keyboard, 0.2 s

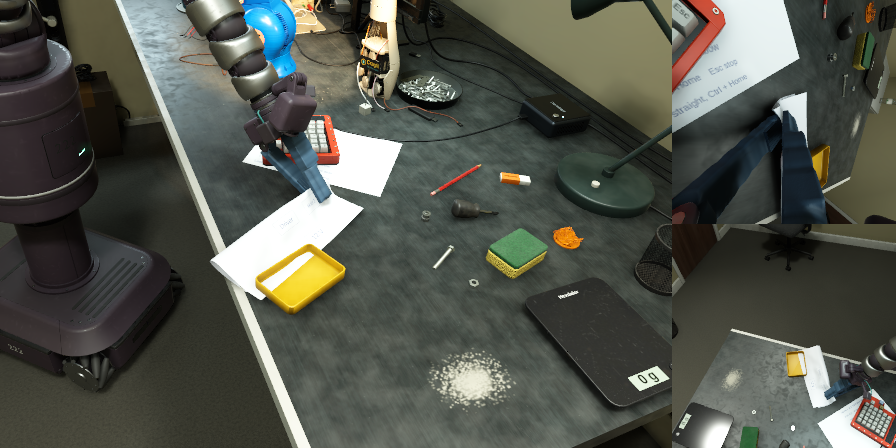R 28 688 892, 54 76 -35, 65 -64 -41, 2. Camera 713, 5 65 76, 100 -8 0

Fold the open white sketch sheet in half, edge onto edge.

> d1 f2 w3 i3 j3 z15
